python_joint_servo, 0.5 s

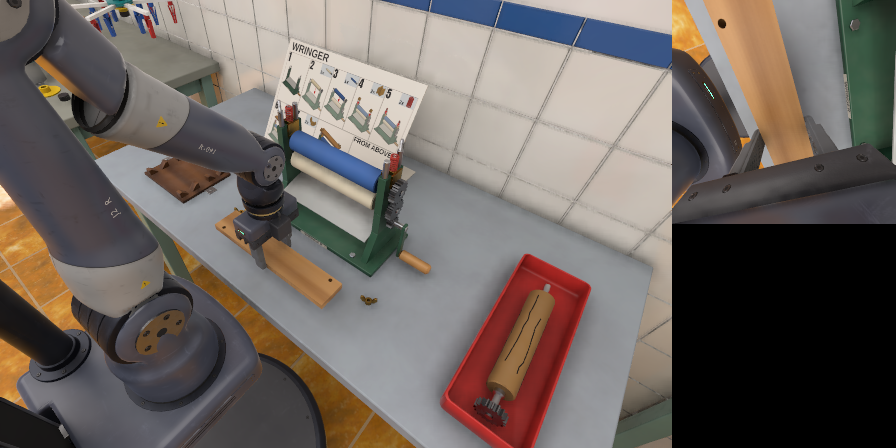R joints -2 9 127 0 44 -88, 302 8 68, 1 0 -100, 100 0 1, 57. Torso joints 393. Camera 42 -352 607, 54 43 -73, 63 -77 2
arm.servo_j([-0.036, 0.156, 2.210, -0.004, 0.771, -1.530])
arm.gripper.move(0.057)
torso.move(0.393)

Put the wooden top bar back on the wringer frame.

arm.servo_j([-0.032, -0.059, 1.953, -0.003, 1.243, -1.536])
arm.gripper.move(0.048)
